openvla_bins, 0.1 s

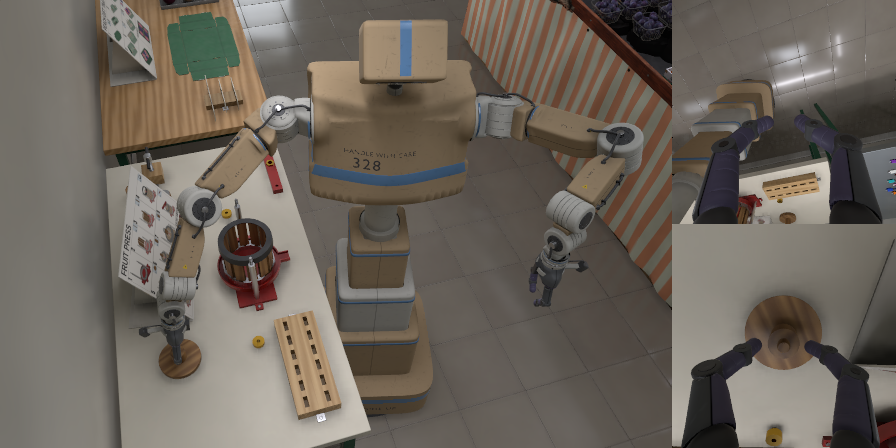R -445 351 1617, -14 66 74, -28 -74 61, 50, tips 0 -34 146, 0 32 146. L 500 178 1452, -1 64 77, 4 77 -64, 24, tips 0 20 146, 0 -20 147. Base. Camera 1537, 1 -64 -77

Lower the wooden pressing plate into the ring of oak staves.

128 130 130 128 128 128 83 128 126 128 128 129 128 128 128 128 128 128 128 48 128 128 128 128 128 128 128 128 128
